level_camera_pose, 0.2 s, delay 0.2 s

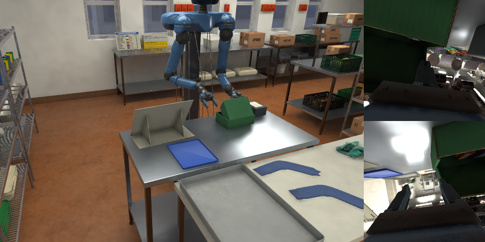R 245 786 1966, 40 42 -81, 90 -1 44, 74. L 517 798 2046, 46 26 -85, 87 5 49, 2. Base. Camera 927, 1 42 91, 100 -2 0
R561697741540542419590499544074 L629700761546526415587505549002 B500500500

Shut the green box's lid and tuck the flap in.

R561693738550552431578508562074 L629700761546528416587505549000
